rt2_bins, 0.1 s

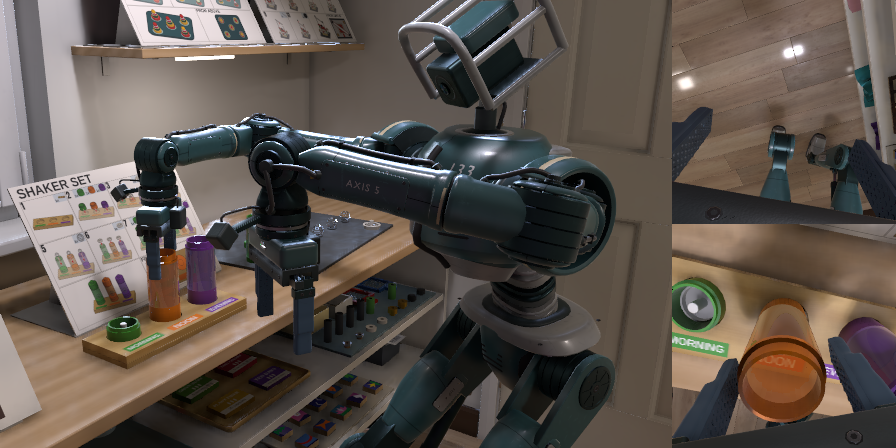R 544 -267 127, 0 -1 -100, -55 -83 0, 70. L 502 212 199, 0 0 -100, 0 -100 0, 110. Base. Camera 799 933 558, -44 -85 -28, -89 45 1

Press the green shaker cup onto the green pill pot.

0 128 128 136 128 128 128 93 128 128 128 128 128 128 0 128 128 128
